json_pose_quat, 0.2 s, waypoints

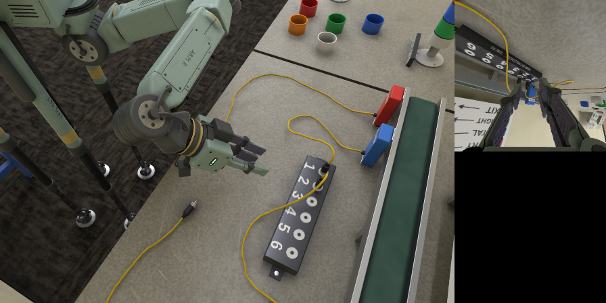R 663 -343 117, 74 15 -65, -32 94 -14, 32. Camera 633 -666 634, -5 55 -83, 100 6 -1
{"arm": {"position": [0.663, -0.343, 0.117], "rotation": [0.416, -0.177, 0.892, 0.004], "gripper": 0.032}}

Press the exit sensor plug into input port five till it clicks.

{"arm": {"position": [0.605, -0.375, 0.114], "rotation": [0.313, -0.282, 0.907, 0.027]}}
